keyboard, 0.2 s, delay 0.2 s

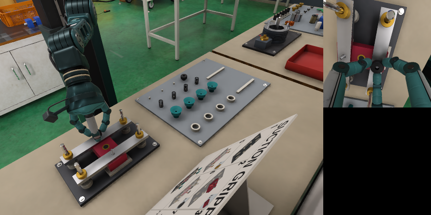R -209 426 396, 1 100 -7, -40 7 91, 25, tips 0 -21 152, 18 10 152, -18 10 151. Base. Camera 1350, -4 66 75, 100 6 0

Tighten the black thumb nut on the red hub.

> w1 q18 j2 z6 thumb 0 -1 0 index 1 1 0 middle -2 1 0
